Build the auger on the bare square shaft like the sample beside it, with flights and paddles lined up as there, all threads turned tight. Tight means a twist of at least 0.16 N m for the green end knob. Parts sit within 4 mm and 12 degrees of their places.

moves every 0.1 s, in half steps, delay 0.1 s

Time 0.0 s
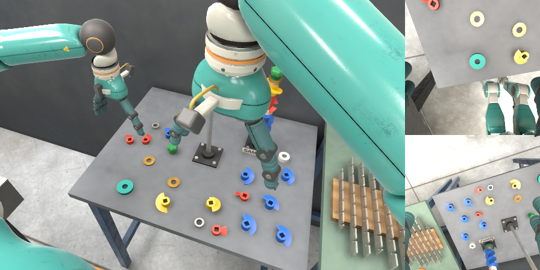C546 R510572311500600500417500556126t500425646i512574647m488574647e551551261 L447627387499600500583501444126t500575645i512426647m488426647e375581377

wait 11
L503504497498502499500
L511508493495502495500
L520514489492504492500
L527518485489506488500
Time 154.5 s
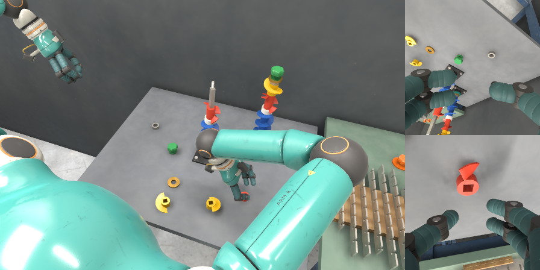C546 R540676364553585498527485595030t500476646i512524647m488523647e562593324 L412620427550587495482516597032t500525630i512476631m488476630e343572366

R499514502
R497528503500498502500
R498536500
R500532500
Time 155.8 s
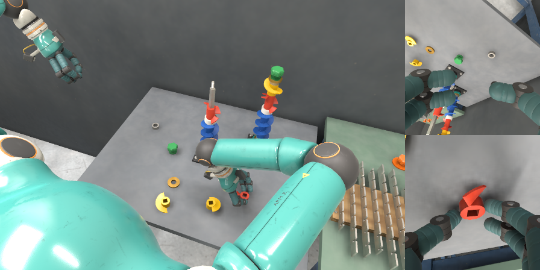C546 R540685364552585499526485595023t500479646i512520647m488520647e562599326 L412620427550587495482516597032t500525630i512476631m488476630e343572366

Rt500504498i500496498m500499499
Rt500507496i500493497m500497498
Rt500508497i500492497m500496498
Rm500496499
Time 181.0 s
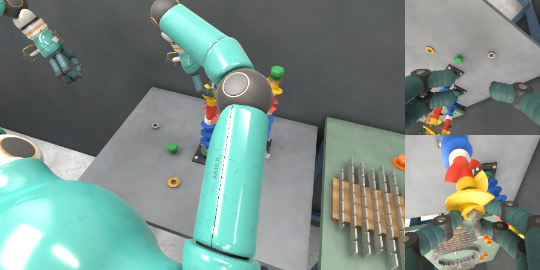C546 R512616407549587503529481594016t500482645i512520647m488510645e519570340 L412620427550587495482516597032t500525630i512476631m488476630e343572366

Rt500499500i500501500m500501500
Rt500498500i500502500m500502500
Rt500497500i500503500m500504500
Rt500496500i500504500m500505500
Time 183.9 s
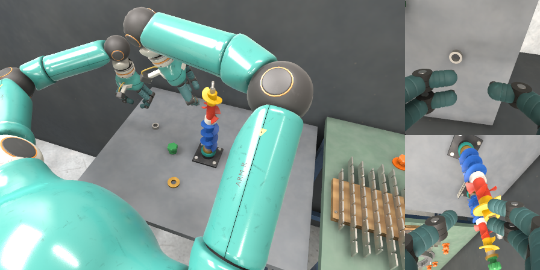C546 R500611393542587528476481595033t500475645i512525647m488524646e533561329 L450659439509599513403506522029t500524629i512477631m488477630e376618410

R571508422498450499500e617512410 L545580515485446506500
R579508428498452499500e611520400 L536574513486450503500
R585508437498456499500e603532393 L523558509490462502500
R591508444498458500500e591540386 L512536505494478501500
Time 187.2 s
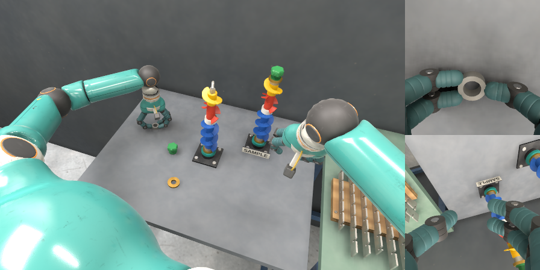C546 R557620353510586549413484547033t500475645i512525647m488524646e579582257 L461689443501600500404501472021t500521630i512483631m488483631e393635411

Lt500495497i500504498m500503498
Li500504498
Lt500494498i500506497m500505498
hold
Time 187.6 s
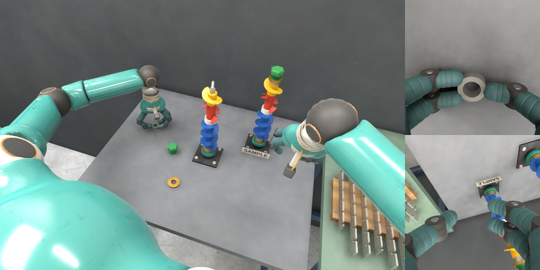C546 R557620353510586549413484547033t500475645i512525647m488524646e579582257 L461689443501600500404501472019t500519628i512483631m488483630e393635411

hold
L500492500
L500482500
L500474500
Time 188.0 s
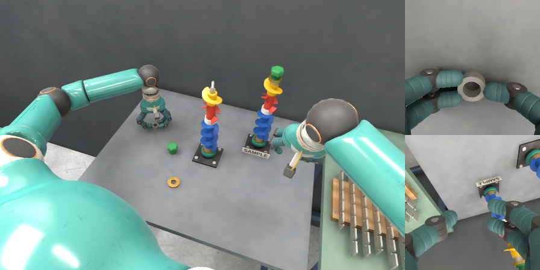C546 R557620353510587549413484547033t500475645i512525647m488524646e579582257 L461688443501600500404501472019t500519629i512483631m488483630e393635411

L500468500
L502458500500498500500
L505448497500494500500
L513434493500490500500
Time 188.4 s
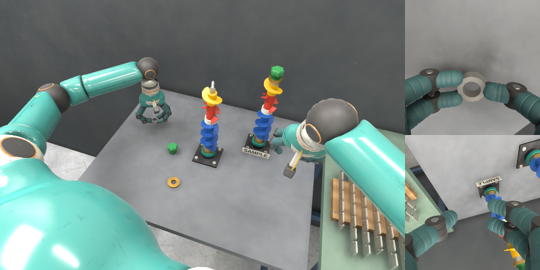C546 R557620353510586549413484547033t500475645i512525647m488524646e579582257 L461680443501600500404501471019t500519629i512483631m488483630e393632412

L521422486500488500500e516454513
L530414480500488498500e516432514
L533408477500486498500e522426513
L537406476500486498500e527424510
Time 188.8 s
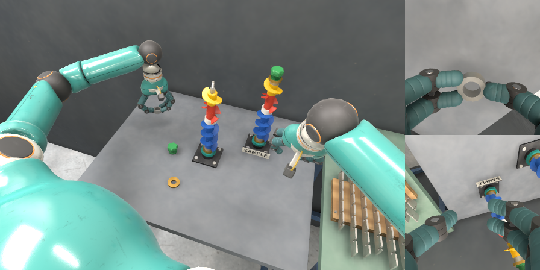C546 R557620353510586549413484547033t500475645i512525647m488524646e579582257 L466663439502600501407502463019t500519629i512483631m488483630e395623414

L539406474500486500500e531420507
L537404474500484500500e532418502
L537404474500484498500e532422498
L537404476500486498500e533418494
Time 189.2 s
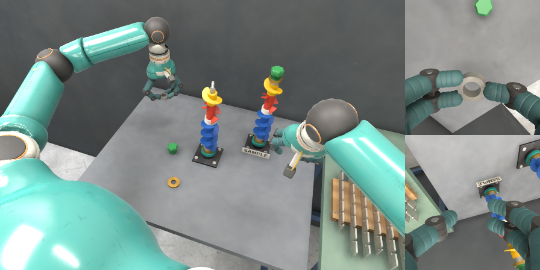C546 R557620353510587549413484547033t500475645i512525647m488524646e579582257 L474643434502600501412502453019t500519629i512483631m488483630e402606416

L537408476500486498500e538424488
L539406476500486498500e537426484
L543408473500486498500e545428480
L546412470500486498500e549426475
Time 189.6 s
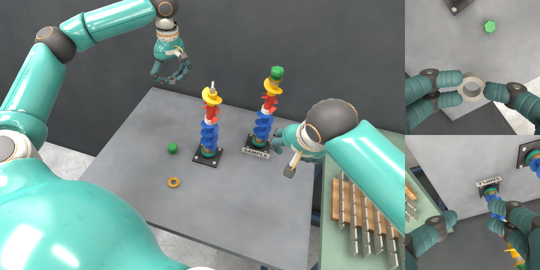C546 R557620353510587549413484547033t500475645i512525647m488524646e579582257 L483622428504600501417503444019t500519629i512483631m488483630e409589413

L553416464501486498500t500495499m500506498e555432472
L564430459502486500500e566444469
L573446453502486500500e569450464
L578466449501486498500e571458463
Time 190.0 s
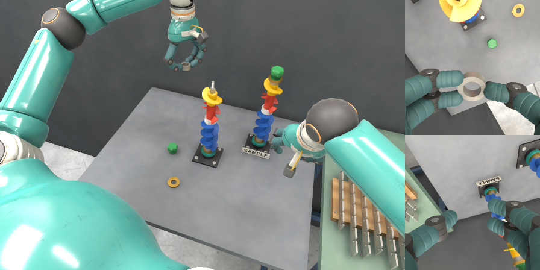C546 R557620353510586549413484547033t500475645i512525647m488524646e579582257 L495606420504600502424504435019t500519629i512483631m488483630e421575407

L576482450501486498500e566474467
L560494460501490498500e554488476
L541500473500494498500e537496484
L519502487
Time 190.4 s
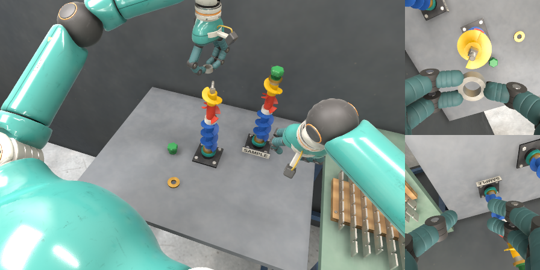C546 R557620353510586549413484547033t500475645i512525647m488524646e579582257 L509602410505600503430506429019t500519629i512483631m488483631e435569400

hold
L500500500
hold
L502502500
L505512497501498504500
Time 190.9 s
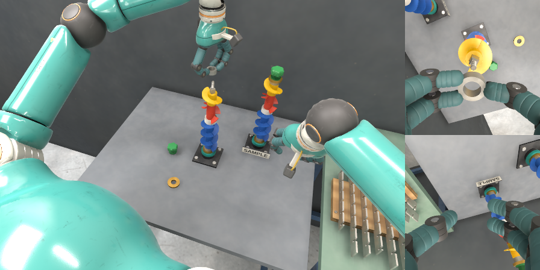C546 R557620353510587549413484547033t500475645i512525647m488524646e579582257 L511602409506600502430506429019t500519629i512483631m488483631e437569399

L509526494504498507500
L507530494
L503530497
L500530500
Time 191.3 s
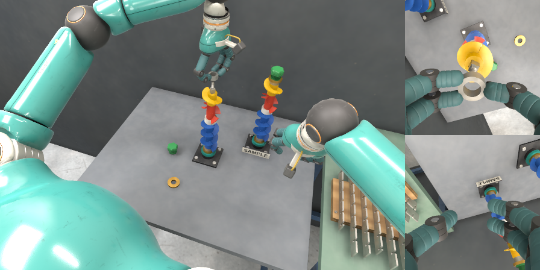C546 R557620353510586549413484547033t500475645i512525647m488524646e579582257 L512607408502600504431505428019t500519629i512483631m488483631e439570399

L498532500
L500534500
L500534500
L500528500
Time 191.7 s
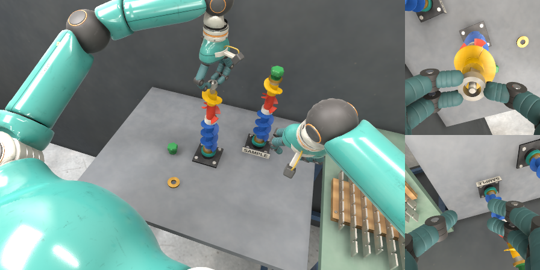C546 R557620353510586549413484547033t500475645i512525647m488524646e579582257 L512614408503600504431505428019t500519629i512483631m488483631e438574401

L500522500t500496499i500505498m500504498
Lt500499499i500502499m500501499
Lt500501500i500499500m500499500
L500502500t500502500i500498500m500498500
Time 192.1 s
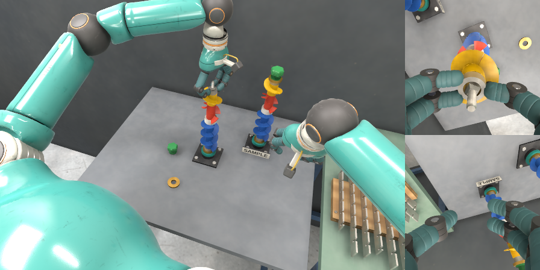C546 R557620353510586549413484547033t500475645i512525647m488524646e579582257 L512618408503600504431505428019t500520629i512483631m488483630e437576403

Lt500503500i500496500m500496500
Lt500504500i500495500m500495500
Lt500504500i500495500m500494500
Li500496500m500496500
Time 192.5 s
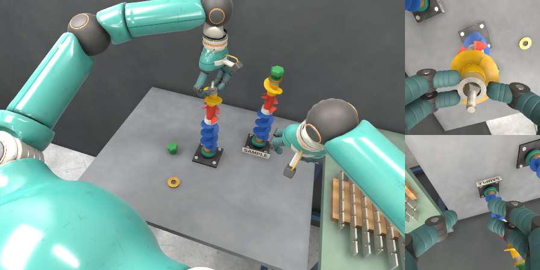C546 R557620353510587549413484547033t500475645i512525647m488524646e579582257 L512619408503600504431505428026t500523629i512480631m488480631e437576403

hold
hold
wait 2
L500488500t500503500i500497500m500497500
L500476500t500504500i500496500m500496500e504484491
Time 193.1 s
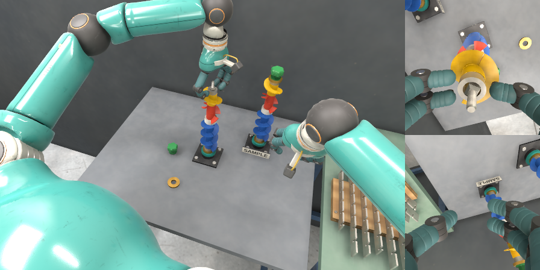C546 R557620353510586549413484547033t500475645i512525647m488524646e579582257 L512619408503600504431505428032t500526629i512476631m488476631e437576403

L500460500t500503500e505478486
L498452500e507478486
L493452504498496500500e501478487
L478464510498492500500
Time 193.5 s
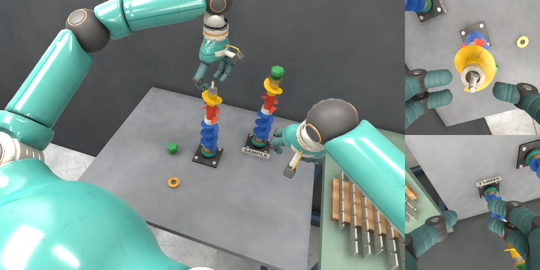C546 R557620353510586549413484547033t500475645i512525647m488524646e579582257 L512611408503600504431505428039t500529629i512472631m488472631e438572400

L449474519500484500500
L422488524500476502500
L406506522499472502500
L404526512498472500500
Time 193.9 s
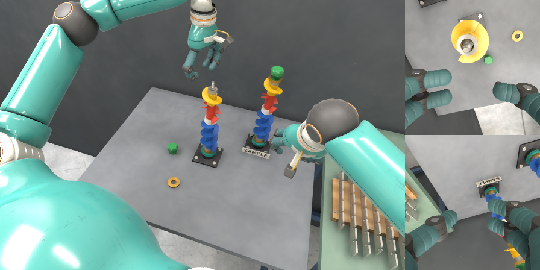C546 R557620353510586549413484546033t500475645i512525647m488524646e579582257 L502605411502600504439504421040t500529629i512472631m488472631e430569402

L413546498498474500500
L427564481498474500500e417516515
L444578467497474503500
L460586457499476502500
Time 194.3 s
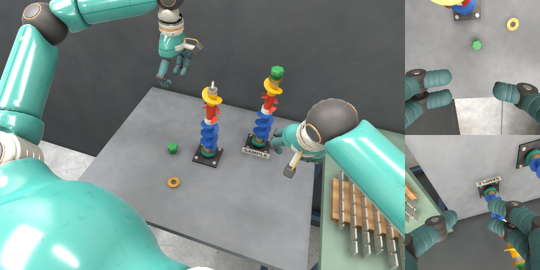C546 R557620353510586549413484546033t500475645i512525647m488524646e579582257 L483614411501600503457503410040t500529629i512472631m488472631e410573407

L477592452498478500500
L491594447498480500500
L498594445498480500500e504522509
L507592445498482500500e517518508
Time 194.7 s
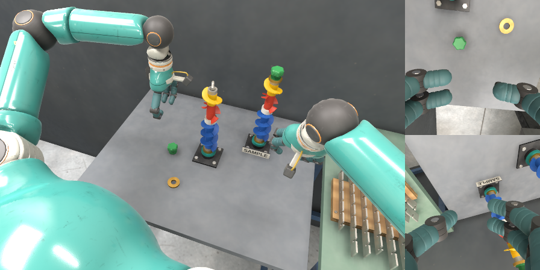C546 R557620353510586549413484547033t500475645i512525647m488524646e579582257 L477634401500600502472501404040t500529629i512472631m488472631e403578410

L511590446498484500500
L515592447500484498500
L518592448500486498500
L519592452500488500500
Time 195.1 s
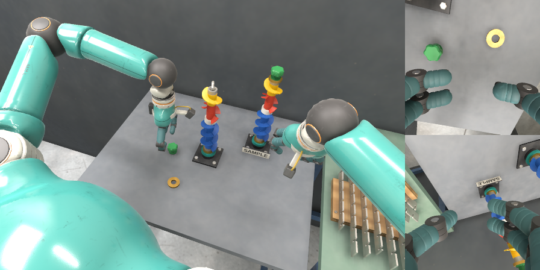C546 R557620353510587549413484547033t500475645i512525647m488524646e579582257 L479654389500600501485501401040t500529629i512472631m488472631e409584412

L518592456498490500500
L517588463500494498500e547542505
L512570476500496498500e533534502
L507548488e521526501
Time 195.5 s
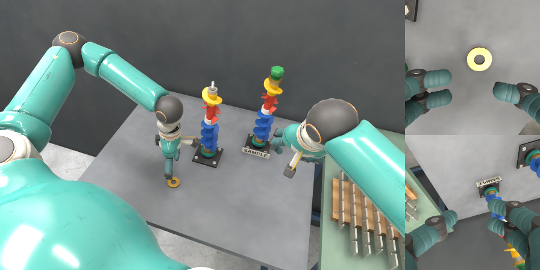C546 R557620353510587549413484547033t500475645i512525647m488524646e579582257 L483673380499600500492500400040t500529629i512472631m488472631e420593413

L503526497
L500508500
hold
hold
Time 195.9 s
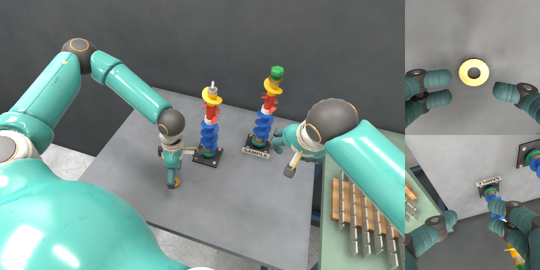C546 R557620353510586549413484547033t500475645i512525647m488524646e579582257 L484680378500600500493500400040t500529629i512472631m488472631e423597413

L500512498
L497526497
L497534497
L500532500502500500500
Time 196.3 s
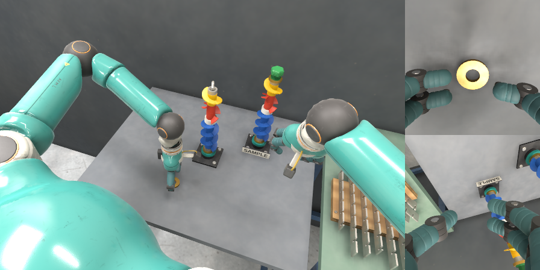C546 R557620353510586549413484547033t500475645i512525647m488524646e579582257 L483684378500600500493500400040t500529629i512472631m488472631e423598414

L500526500
L498518500
L500510500
hold
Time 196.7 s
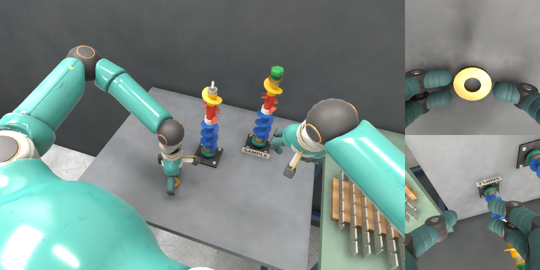C546 R557620353510587549413484547033t500475645i512525647m488524646e579582257 L483689378500600500493500400040t500529629i512472631m488472631e424602414

hold
Lt500494500i500504500m500504500
Lt500493500i500505500m500505500
Li500505500m500505500
Li500505500m500505500
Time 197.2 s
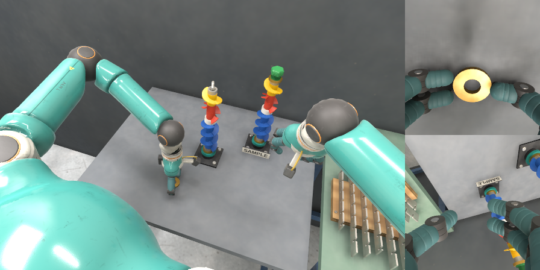C546 R557620353510586549413484547033t500475645i512525647m488524646e579582257 L484689378500600500493500400033t500525629i512475631m488475631e424602414

Lt500503500i500501500m500501500
Lt500500499i500502499m500502499
Lt500497498i500503498m500504498
Lt500494497i500506497m500506497
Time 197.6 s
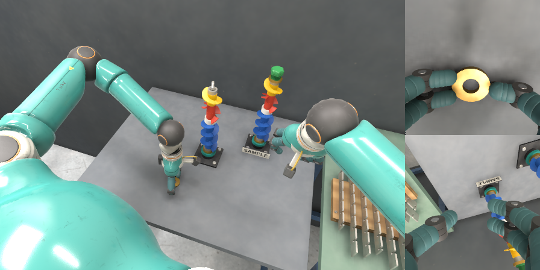C546 R557620353510586549413484547033t500475645i512525647m488524646e579582257 L484689378500600500493500400031t500525629i512477631m488477631e424602414

hold
hold
L500490500i500506498m500506498
L500482500t500493497
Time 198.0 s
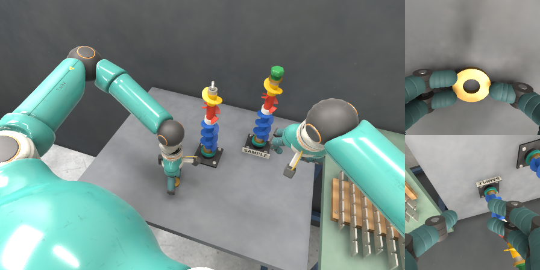C546 R557620353510586549413484547033t500475645i512525647m488524646e579582257 L483689378500600500493500400030t500525629i512477630m488477630e424602414

L500472500
L498466500
L499454504e493464496
L501444506e487460497
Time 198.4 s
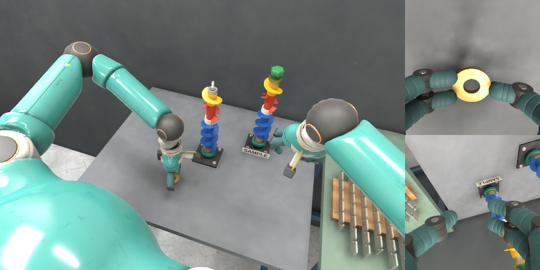C546 R557620353510586549413484547033t500475645i512525647m488524646e579582257 L483682378500600500493500400030t500525630i512478631m488477631e423599414

L501428512e482460494
L501414520e476456494
L503400528e473448490
L504396530
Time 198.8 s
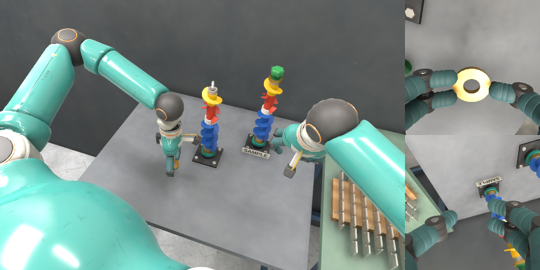C546 R557620353510586549413484547033t500475645i512525647m488524646e579582257 L484666381500600501493501400030t500525630i512478631m488477631e419590413

L504396532499500502500
L506396533
L510396532
L514396530e500458484
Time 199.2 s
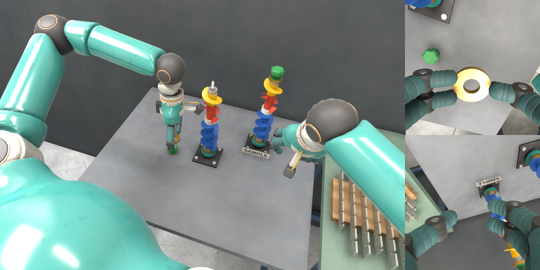C546 R557620353510587549413484547033t500475645i512525647m488524646e579582257 L485643388500600500493500400030t500525630i512478631m488477631e414581411

L518396529e508458482
L523396527e518462481
L530400527e530466480
L536400526e540466477
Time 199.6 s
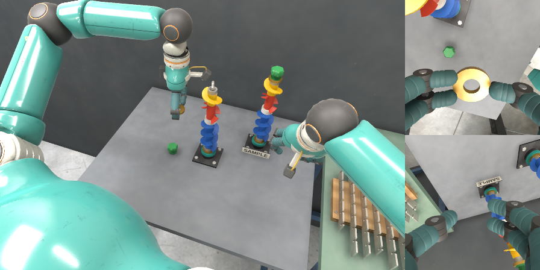C546 R557620353510587549413484547033t500475645i512525647m488524646e579582257 L489621394500600500493500400030t500525630i512478631m488477631e415572407

L546410525e553470474
L555422529e562474470
L559450537
L558476541
